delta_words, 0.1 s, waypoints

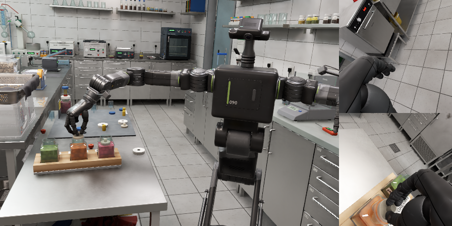R -364 428 1203, -3 100 -2, -79 -4 -61, 10, tips 15 32 125, 24 53 126, 6 61 125, -10 42 60, -22 41 54. L 583 280 967, 0 100 0, 52 0 85, 96, tips 15 12 123, 21 -106 124, 4 -106 125, -13 -107 122, -28 -104 102. Base. Camera 585, 1 26 96, 100 -5 0

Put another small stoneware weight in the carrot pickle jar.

R down 10 tipaway 0 close 10t501504499i499495498m500500500r500500499l500500499 L near 1 tipaway 0 B500500500
